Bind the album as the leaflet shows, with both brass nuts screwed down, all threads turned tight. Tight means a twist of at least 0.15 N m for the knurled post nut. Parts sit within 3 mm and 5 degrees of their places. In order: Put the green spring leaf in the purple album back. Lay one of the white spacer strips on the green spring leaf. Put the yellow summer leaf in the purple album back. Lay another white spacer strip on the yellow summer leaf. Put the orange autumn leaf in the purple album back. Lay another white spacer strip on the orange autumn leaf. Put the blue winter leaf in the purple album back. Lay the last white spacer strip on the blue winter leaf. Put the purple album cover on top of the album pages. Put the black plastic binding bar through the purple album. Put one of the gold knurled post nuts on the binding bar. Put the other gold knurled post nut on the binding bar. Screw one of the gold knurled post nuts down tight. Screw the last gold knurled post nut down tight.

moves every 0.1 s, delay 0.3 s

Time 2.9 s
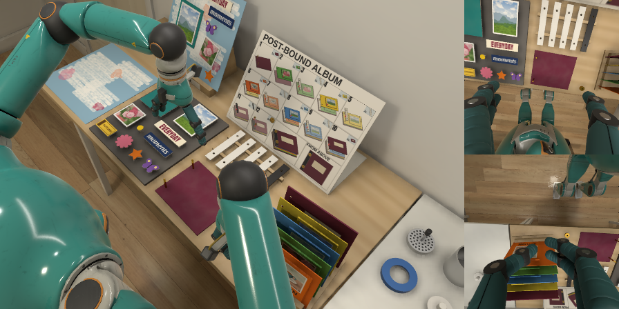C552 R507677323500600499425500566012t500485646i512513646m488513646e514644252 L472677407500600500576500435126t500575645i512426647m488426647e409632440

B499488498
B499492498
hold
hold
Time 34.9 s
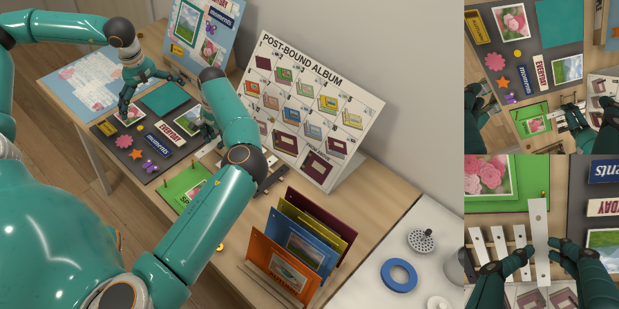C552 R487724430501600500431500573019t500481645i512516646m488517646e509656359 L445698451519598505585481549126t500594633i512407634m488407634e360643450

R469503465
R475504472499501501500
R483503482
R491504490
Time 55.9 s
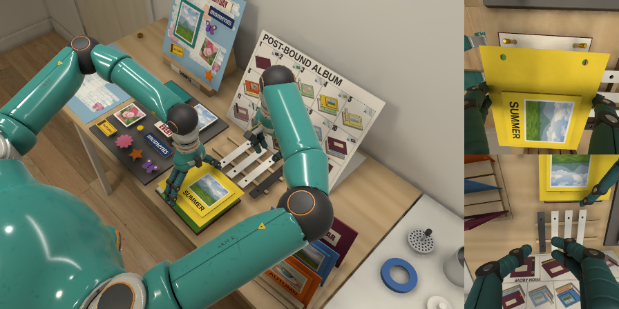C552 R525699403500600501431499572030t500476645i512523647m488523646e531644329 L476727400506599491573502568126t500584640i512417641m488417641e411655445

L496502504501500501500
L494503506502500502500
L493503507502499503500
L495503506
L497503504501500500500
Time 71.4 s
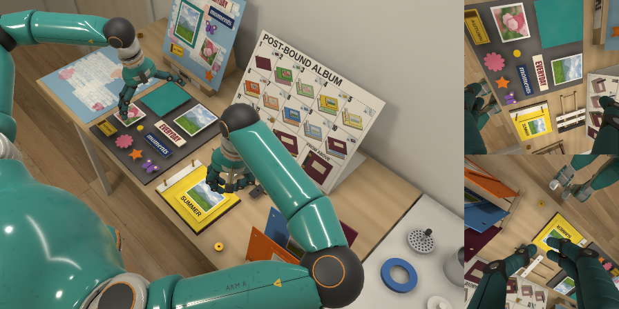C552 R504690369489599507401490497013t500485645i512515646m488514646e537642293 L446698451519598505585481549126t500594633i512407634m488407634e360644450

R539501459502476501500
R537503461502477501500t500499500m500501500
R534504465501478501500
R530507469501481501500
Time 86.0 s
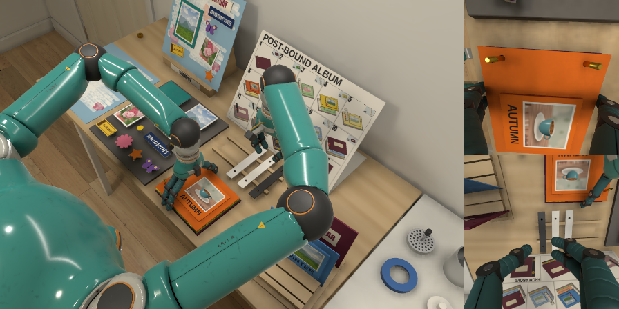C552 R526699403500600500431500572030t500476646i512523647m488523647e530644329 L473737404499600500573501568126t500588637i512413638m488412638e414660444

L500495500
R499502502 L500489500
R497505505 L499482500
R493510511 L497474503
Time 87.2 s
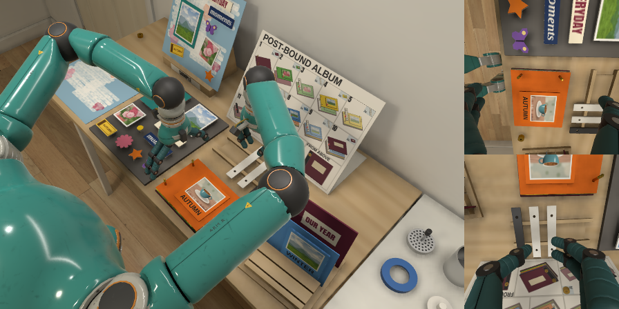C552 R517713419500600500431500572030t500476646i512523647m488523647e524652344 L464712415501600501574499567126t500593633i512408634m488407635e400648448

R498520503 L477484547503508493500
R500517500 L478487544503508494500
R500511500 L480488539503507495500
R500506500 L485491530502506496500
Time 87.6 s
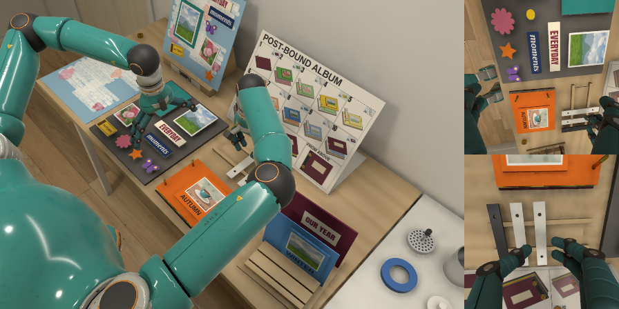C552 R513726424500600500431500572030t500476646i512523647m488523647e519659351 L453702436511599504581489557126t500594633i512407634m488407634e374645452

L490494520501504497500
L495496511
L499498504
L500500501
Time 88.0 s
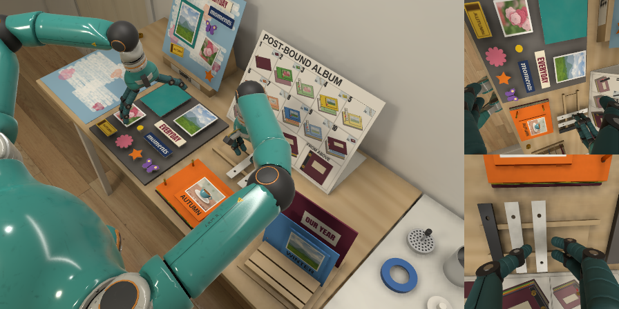C552 R513729424500600500431500572030t500476646i512523647m488523647e519660351 L446698450518598505585482549126t500594633i512407634m488407634e361646451

hold
hold
R500504500
R500508500
R499511501
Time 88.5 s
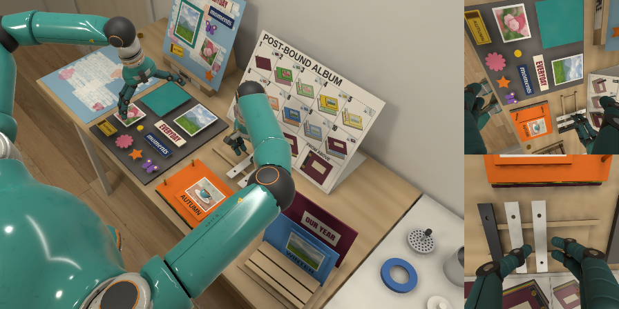C552 R513729424500600500431500572030t500476646i512523647m488523647e519660351 L445698451518598505585482549126t500594633i512407634m488407634e361645451

R500512501
R500513500
R500511500
R500508500
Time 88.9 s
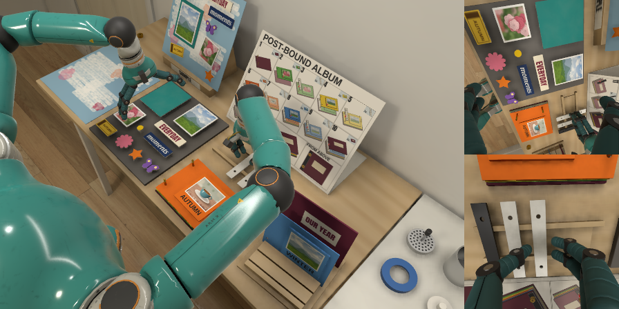C552 R513732425500600500431500572030t500476646i512523647m488523647e519662351 L445698451518598505585482549126t500594633i512407634m488407634e361645451

R500506500
hold
hold
Rt500504500i500496500m500496500
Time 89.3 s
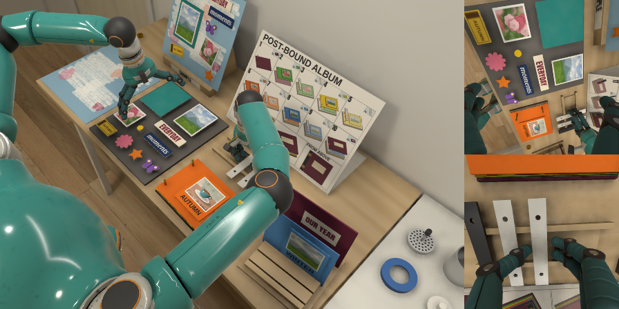C552 R513737425500600500431500572030t500476645i512523647m488523647e519665351 L445698451518598505585482549126t500594633i512407634m488407634e361645451

Rt500505500i500495500m500495500
Ri500495500m500495500
Rt500501500i500499500m500499500
Rt500508497i500495498m500495498
Rt500515494i500489496m500489496
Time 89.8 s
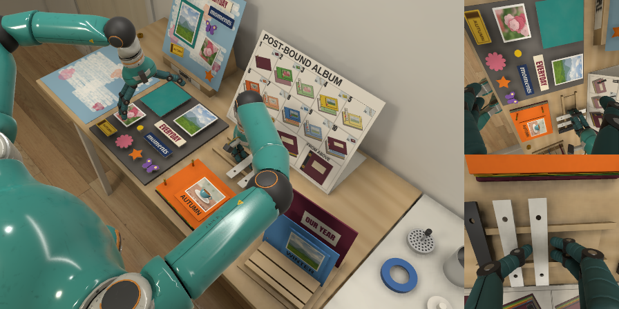C552 R513737425500600500431500572024t500479646i512520647m488519647e519665352 L445698451518598505585482549126t500594633i512407634m488407634e361645451

Rt500519492i500486495m500486495
R500498500i500486495m500486495
R500493500
R500485500
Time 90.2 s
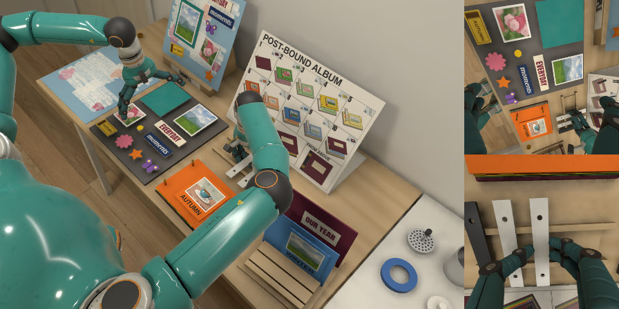C552 R513737425500600500431500572019t500481644i512518646m488518646e519665352 L445698451518598505585482549126t500594633i512407634m488407634e361646451

R499480500e500486499
R496477498
R490478495
R479483492
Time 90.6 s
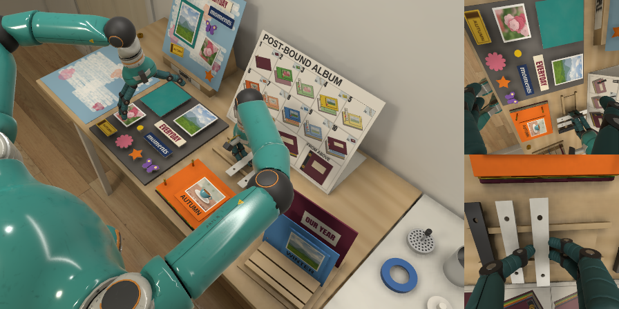C552 R513733425500600500431500572019t500482644i512517646m488517646e519662351 L445698451518598505585482549126t500594633i512407634m488407634e361646451

R470490489
R463496486499501500500
R457499485e498490499
R455500484500501500500
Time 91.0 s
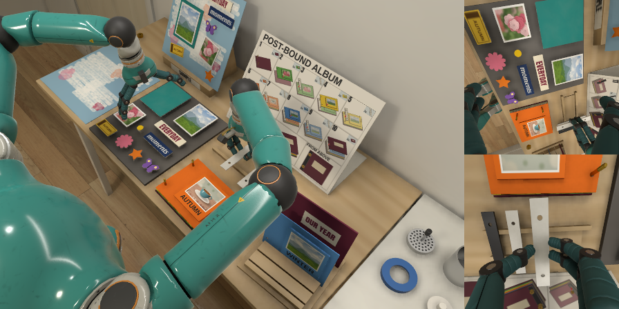C552 R506724422500600500431500572019t500482644i512517646m488517646e520657349 L445698451518598505585482549126t500594633i512407634m488407634e361646451

R455500484
R456502484499501501500
R458502485
R466503487
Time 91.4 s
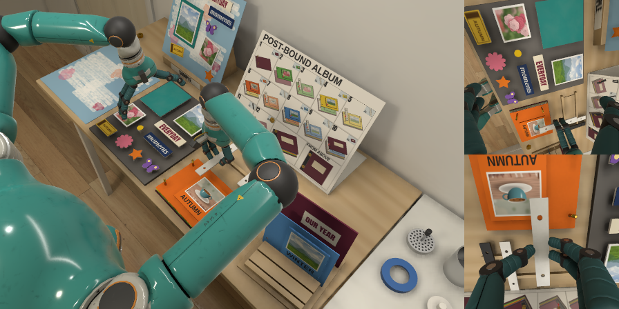C552 R488724416501600500432500573019t500482644i512517646m488517646e519653350 L445698451518598505585482549126t500594633i512407634m488407634e361646451

R474504490e492496507
R485504495e495497504
R493503498
hold
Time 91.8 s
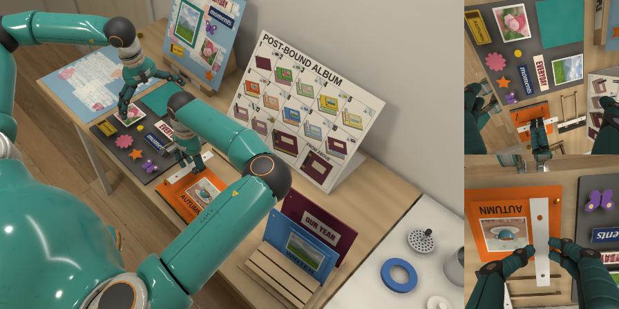C552 R471725410500600500433500574019t500482644i512517646m488517646e516652353 L445698451518598505585482549126t500594633i512407634m488407634e361646451

hold
hold
R498501502
R496502504501501500500
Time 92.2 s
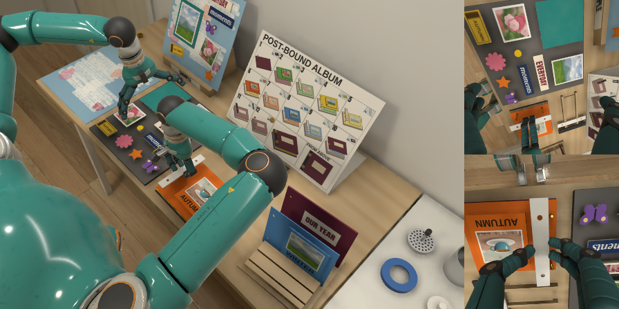C552 R468726409500600500433500574019t500482644i512517646m488517646e515652354 L445698451518598505585482549126t500594633i512407634m488407634e361645451

R494502506501501499500
R493503508
R494504507
R498505503
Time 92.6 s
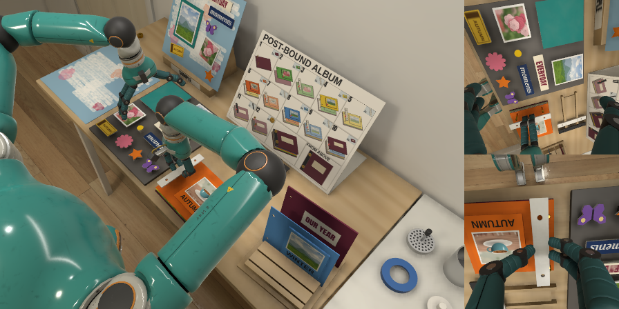C552 R466726411500600500433500574019t500482644i512517646m488517646e514653355 L445698451518598505585482549126t500594633i512407634m488407634e361645451

R499505501
R500505500
R500504500
R500503500
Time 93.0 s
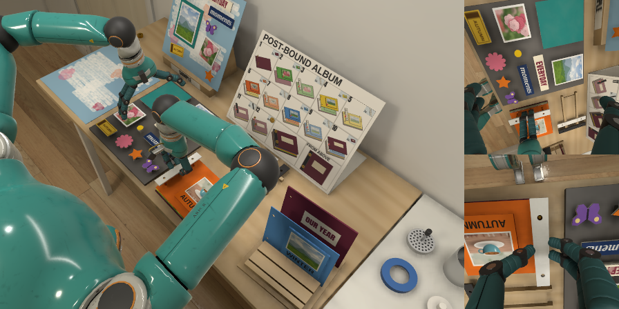C552 R465728413501600501433500574019t500482644i512517646m488517646e512654357 L445698451518598505585482549126t500594633i512407634m488407634e361645451

R500502500
hold
hold
hold
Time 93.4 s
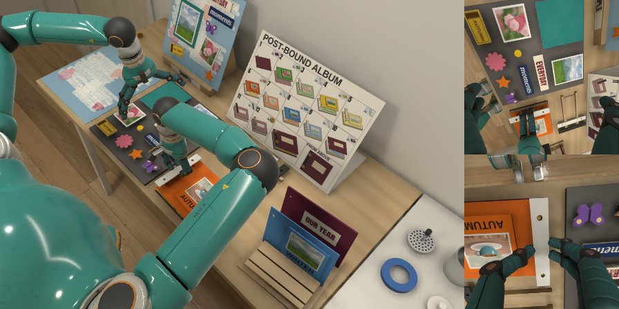C552 R465730413501600501433500574019t500482644i512517646m488517646e512655357 L445698451518598505585482549126t500594633i512407634m488407634e361645451

hold
R500502500
R500504500501499499500
R500507500
R500506500500500500500
R500505500
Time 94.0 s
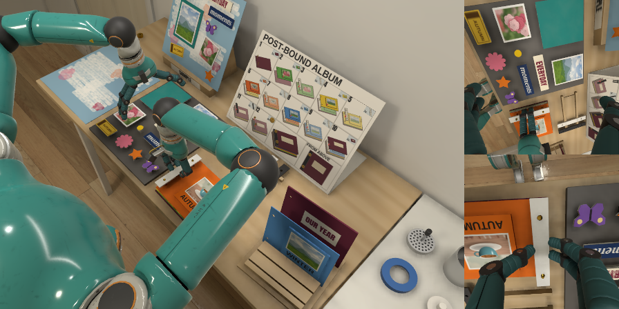C552 R465731413501600501433500574019t500482644i512517646m488517646e512655357 L445698451518598505585482549126t500594633i512407634m488407634e361645451

hold
hold
hold
Rt500508497i500493498m500493498
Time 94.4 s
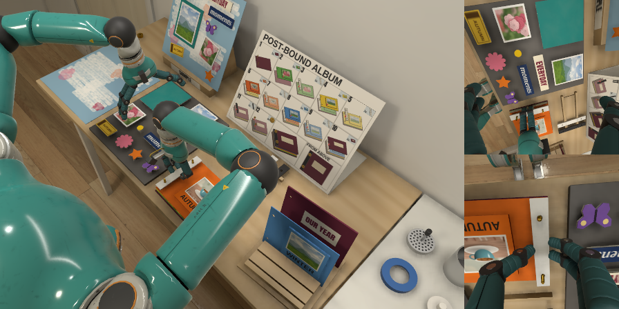C552 R465733412502600501433500574019t500482644i512517646m488517646e512657357 L445698451518598505585482549126t500594633i512407634m488407634e361645451

Rt500499500i500499500m500499500
Rt500499500i500501500m500501500
Rt500498500i500503500m500503500
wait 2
Ri500502500m500502500
Rt500498500m500502500
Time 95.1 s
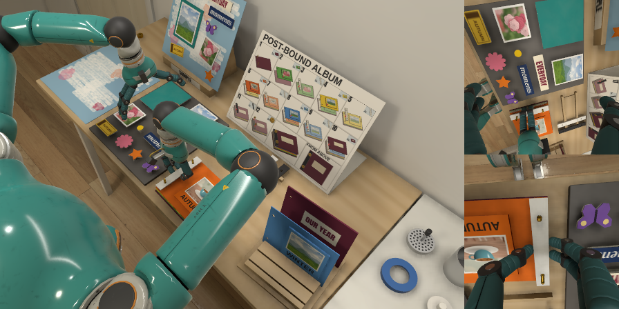C552 R465733413501600501433500574024t500479645i512520646m488520646e512657357 L445698451518598505585482549126t500594633i512407634m488407634e361645451

R500498500i500502500
R500493500
R503485498500499500500m500501500
R507476494500496500500t500499500
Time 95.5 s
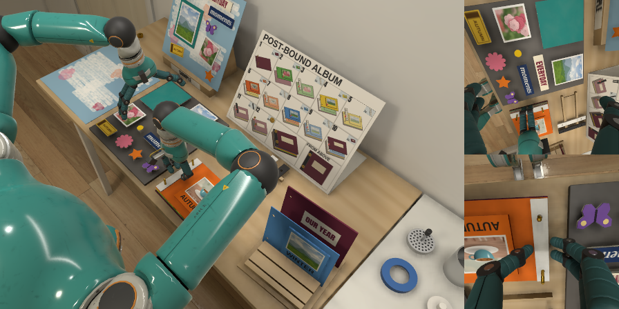C552 R465733413501600501433500574028t500477645i512522646m488522646e512657357 L445698451518598505585482549126t500594633i512407634m488407634e361645451

R515469487501492501500e515482482
R524465480501487501500t500499500e524479470
R533464473501482501500t500500501e530483461
R539465469502479502500e532486452
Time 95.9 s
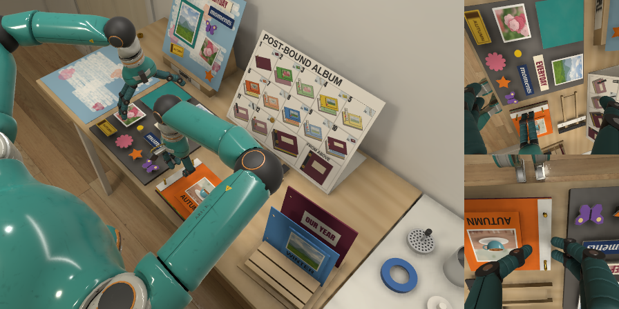C552 R468723410501600502428499570029t500476645i512523646m488523646e515651353 L445698451518598505585482549126t500594633i512407634m488407634e361646451

R544467466502477502500t500507500i500496500m500496500e531490447
R544466465502476502500t500505500e526490444
R545466464501476502500t500505500i500496500m500496500
R544467465501476502500t500504500i500496500m500496500
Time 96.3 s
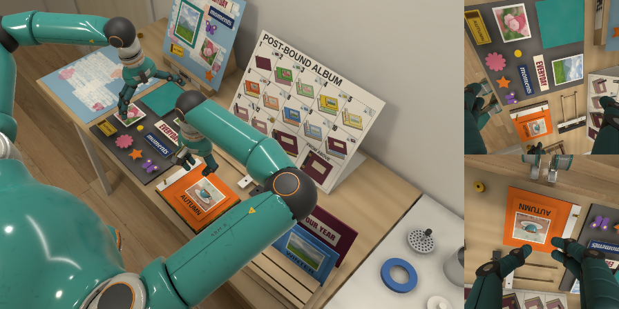C552 R485707397497600505411495545028t500478645i512522646m488522646e529645332 L445698451518598505585482549126t500594633i512407634m488407634e361645451

R544470466502476502500i500496500m500496500
R545477466502476502500i500496500m500496500e508500451
R545484466502476501500t500504498i500498499m500497499e504500455
R545491466502475501500t500501500i500498500m500498500
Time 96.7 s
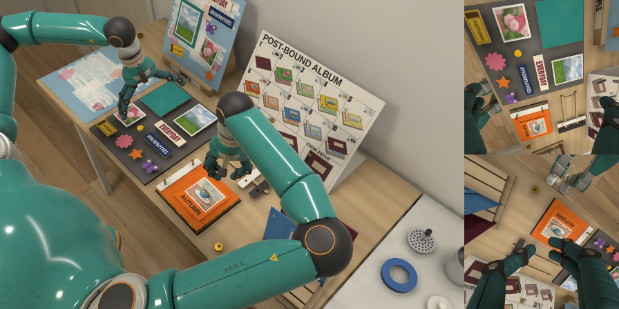C552 R504693381491599507401490509016t500484645i512517646m488517646e537643308 L445698451518598505585481549126t500594633i512407634m488407634e361646451

R545497465502475502500t500505498i500497499m500496499
R546499465502475502500t500511496i500492497m500492497
R544501466502476501500t500498501i500500501m500500501
R541502468502477501500
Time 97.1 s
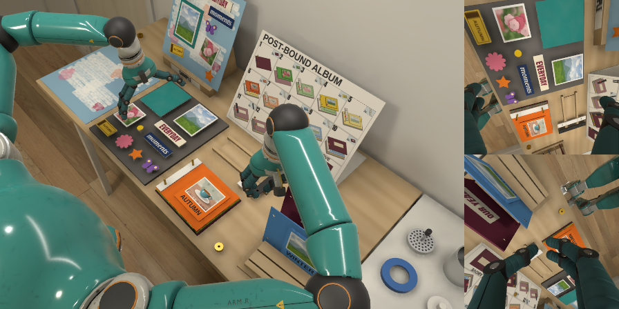C552 R524688365485599506405488472011t500486644i512514646m488514646e538645288 L445698451518598505585482549126t500594633i512407634m488407634e361646451

R537504472501480501500t500493503m500504502e497502483
R533507475501482501500e497500487
R528509479501485501500
R522510483501488500500
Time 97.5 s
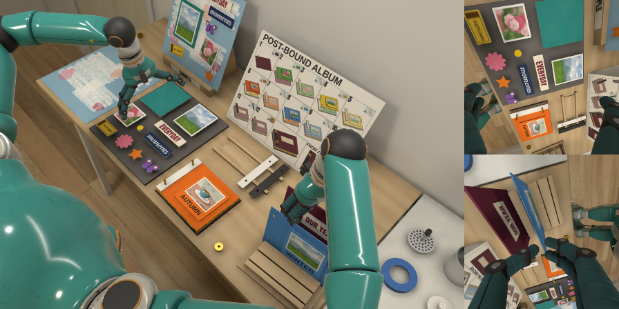C552 R542689350481598503420486442011t500486645i512513647m488513646e537647277 L445698451518598505585482549126t500594633i512407634m488407634e361646451

R516508488501491500500
R510505493501494500500
R506503496500497500500
hold
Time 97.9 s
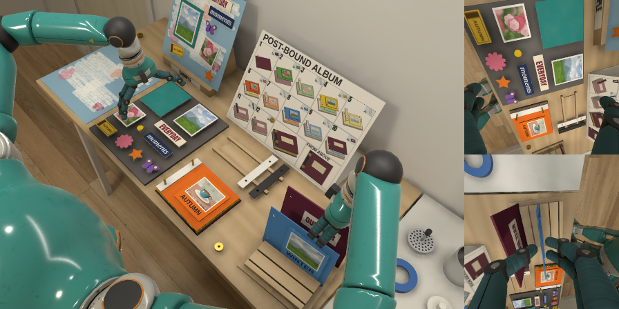C552 R552693342478598501432486428012t500485645i512514647m488514647e536648274 L445698451518598505585482549126t500594633i512407634m488407634e361646451

hold
hold
hold
R499503500
R499507499
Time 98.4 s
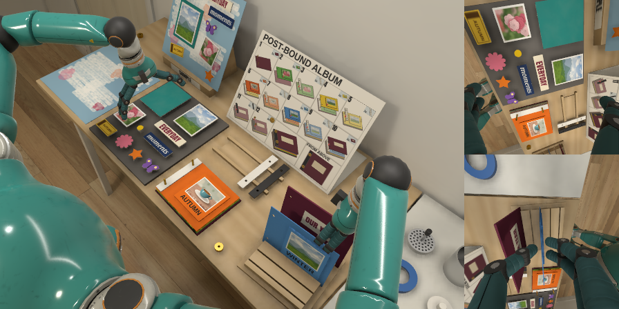C552 R553693341478598501434486426012t500485645i512514647m488514647e536649273 L445698451518598505585482549126t500594633i512407634m488407634e361646451

R499511499501499499500
R499513499
R499513498500500500500
R499512498
R499510499
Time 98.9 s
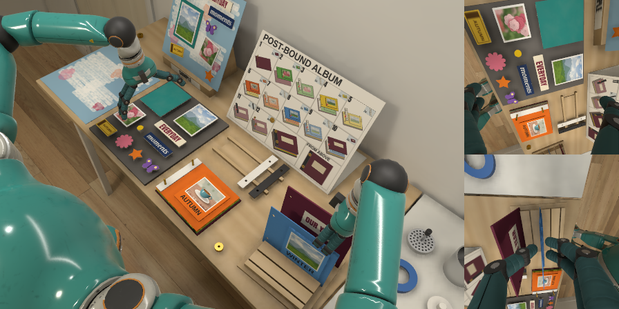C552 R553697341479598501435487425012t500485645i512514647m488514647e536649272 L445698451518598505585482549126t500594633i512407634m488407634e361646451

R499507499t500504500i500496500m500496500
Rt500505500i500495500m500495500
R500501500t500505500i500495500m500495500
Rt500505500i500495500m500495500
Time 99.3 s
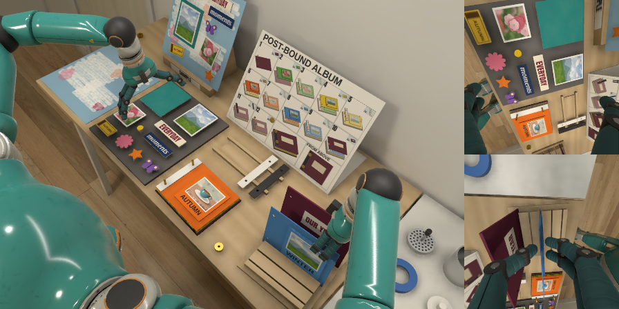C552 R552702340479598501435487425012t500485645i512514647m488514647e536650271 L445698451518598505585482549126t500594633i512407634m488407634e361646451

R500499501t500505500i500495500m500495500
R500496501t500505498i500495498m500496498
R501492501t500517490i500487493m500487493
R501484502t500527482i500478488m500479488
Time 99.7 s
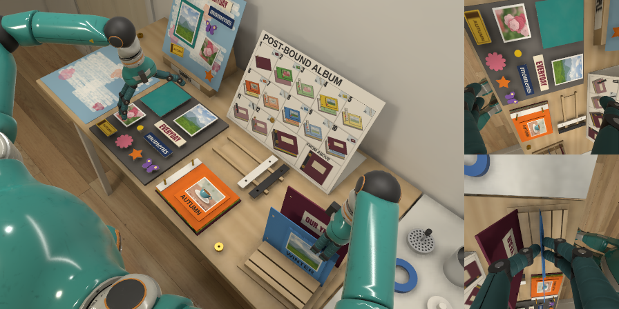C552 R552702340479598501435487425000t500491646i512508647m488508647e536650271 L445698451518598505585482549126t500594633i512407634m488407634e361646451

R499478505t500530479i500476486m500477486
R493476511t500529480m500477487
R485477518t500528481
R473481527e503493520
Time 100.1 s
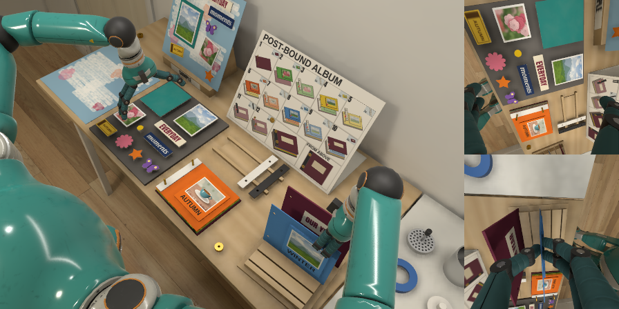C552 R552697341479598501435487425000t500493644i512506646m488506646e536649273 L445698451518598505585482549126t500594633i512407634m488407634e361646451

R463485534e503492524
R457487538 L500500500
R456488539 L501500499
R458490538499501502500 L503499495501501499500
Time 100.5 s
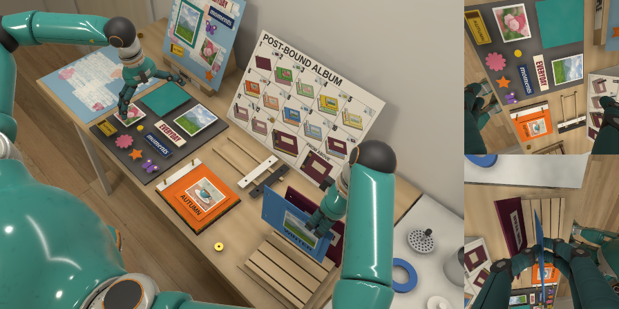C552 R544688351479598501435487425000t500494644i512506646m488506646e537647281 L445698451518598505585482549126t500594633i512407634m488407634e361646451

R462492534498503504500 L506497490501503498500
R470495526497505508500e499497529 L512494481501505496500e505495499
R479499517495508512500 L517492473502506494500e509493499
R488502510494511516500 L521490465503508494500
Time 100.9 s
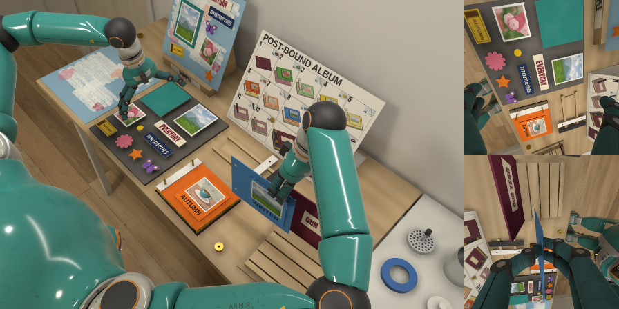C552 R525683368478597500434485426000t500494644i512506646m488506646e538646298 L446697449519598506586480548126t500594633i512407634m488407634e362645451

R493505506493512518500 L524488461503509493500
R496505504492513519500 L526487460503510492500
R495505503491513519500 L525488459503510492500
R495506502491513519500 L525488460503510493500e527491497
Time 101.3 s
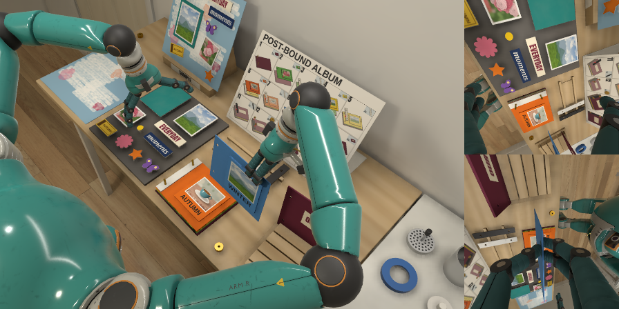C552 R516683375459591497430466438000t500494644i512506646m488506646e538648305 L455694437528596507588472538126t500594633i512407634m488407634e368643451

R495506502492513519500 L525488460502510492500e526491496
R495506502492513519500 L525488460502510492500e528493495
R495506502491513519500 L525489461503509493500e529493495
R495506502491513519500 L525492464503508493500e529494494
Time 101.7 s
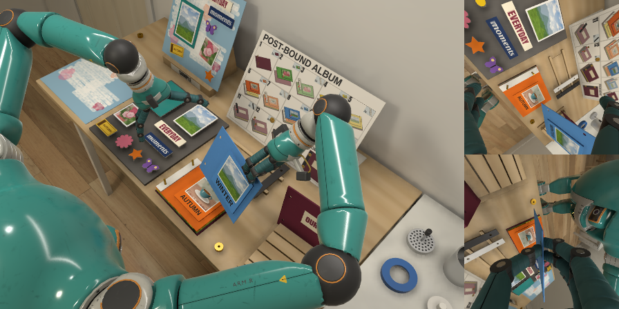C552 R513685376434575496433439458000t500494644i512506646m488506646e540654306 L466688419540592507589460523126t500594633i512407634m488407634e379639450

R495506502492513519500 L523497469502507494500e527496493
R495506502492512517500 L521505478501506496500
R495504501493510515500e502517490 L519511487501504497500
R496503501496507511500e502517493 L515517495
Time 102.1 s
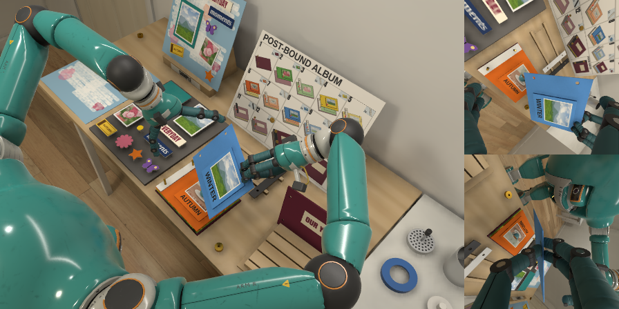C552 R511687377417556502445420477000t500494644i512506646m488506646e540658304 L476684404549587505586451510126t500594633i512407634m488407634e390637447

R498502501498504506500e501512495 L512518499
R499500500499502503500 L508514500
L505508501
R500500500
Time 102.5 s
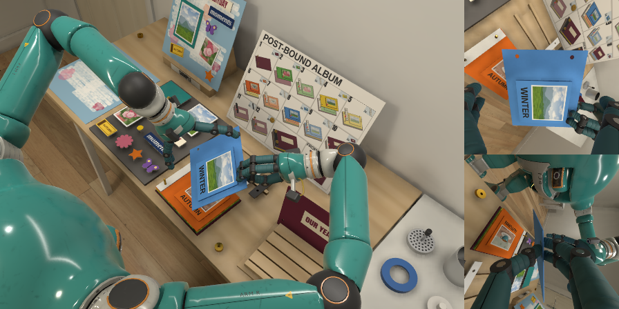C552 R509689378408536511463407493000t500494644i512506646m488506646e542667300 L486689397553585503585447504126t500594633i512407634m488407634e400640445

hold
hold
hold
L503503501500499500500
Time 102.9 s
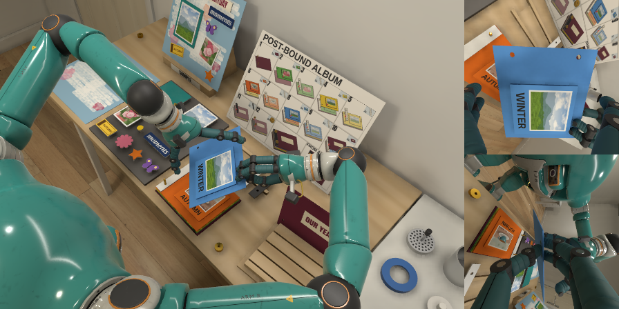C552 R508689378407535512464407494000t500494644i512506646m488506646e542667300 L487692397553585503585447504126t500594633i512407634m488407634e401641445

L506506503500498500500
L508510503
L509512503500499501500
L508511502
L505507501
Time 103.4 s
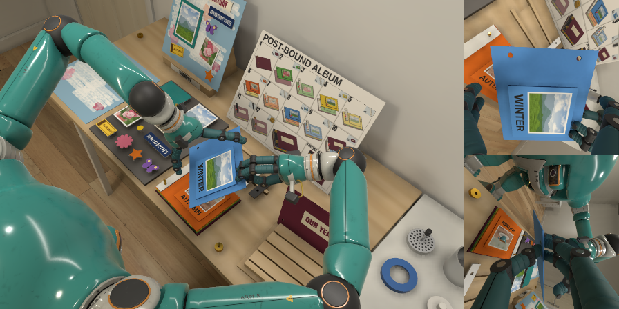C552 R508689378407535512464407494000t500494644i512506646m488506646e542667300 L489694398553585504585447506126t500594633i512407634m488407634e403643445

L502504500
L501501500
L500500500
Lt500496503i500504502m500504502
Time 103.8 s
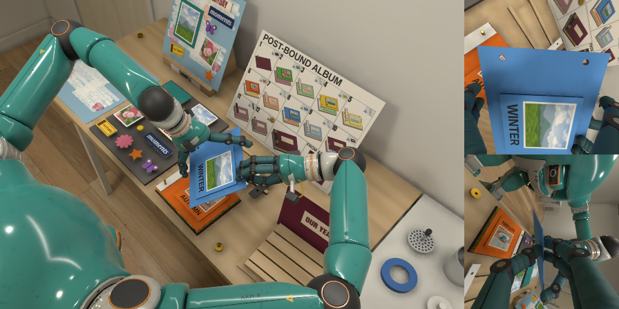C552 R509689378407535512464407494000t500494644i512506646m488506646e542667300 L492698399552585504585448506126t500594633i512407634m488407634e405645445

Lt500488509i500512508m500511508
Rt500527482i500476486m500476486 Lm500511508
Lt500489508i500511508m500511508
Lt500495502i500502501m500504501
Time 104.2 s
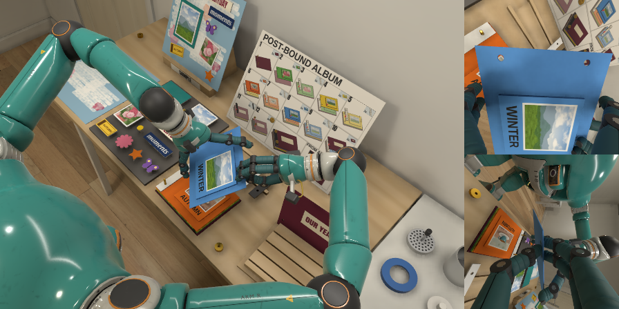C552 R508689378407535512464407494000t500494644i512506646m488506646e542667300 L492698399552585504585448506126t500592634i512409635m488409635e405645445

Lt500485506i500510504m500511504
Lt500474509i500518506m500519507
Lt500474509i500519507m500520507
Lt500473510i500521508m500522509
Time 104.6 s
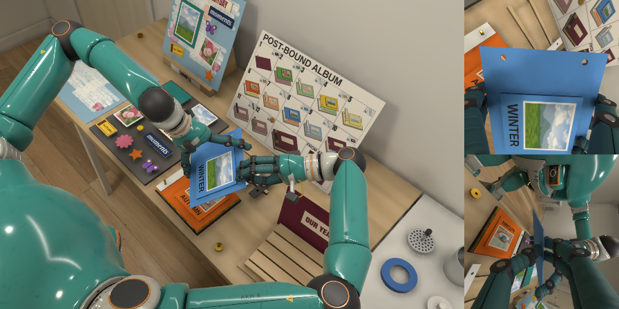C552 R509689378407535512464407494000t500494644i512506646m488506646e542667300 L492698399552585504585448506126t500586639i512415640m488415640e405645445

Lt500474509m500522508
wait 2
Rt500515492i500487494m500488494
Rt500499500i500499500m500499500
Rt500499500i500501500m500501500
Rt500498500i500502500m500503500
Rt500497499i500503499m500504499
Rt500494500i500506500m500506500
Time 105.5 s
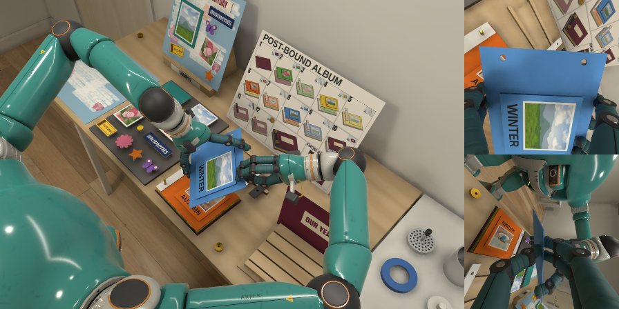C552 R508689378407535512464407494000t500492645i512507647m488507646e542667300 L492698399552585504585448506126t500584640i512416640m488416640e405645445

Rt500493500
Rt500495501m500504501
Rt500498501
Ri500501500
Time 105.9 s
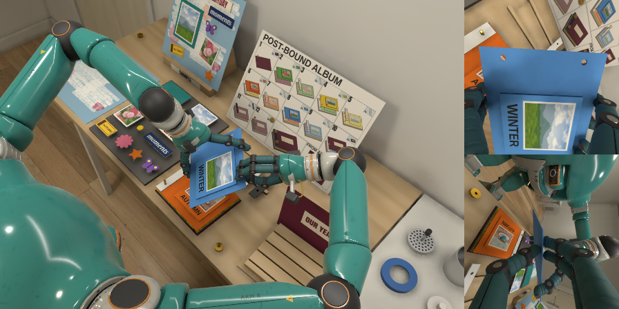C552 R508689378407535512464407494008t500487644i512512646m488512646e542667300 L492698399552585504585448506126t500584640i512416640m488416640e405645445

R502499500m500501500
R505498499
R509496499499500499500e500505503 L499501500500499500500
R514495500499501498500e500507504 L498502500499497501500
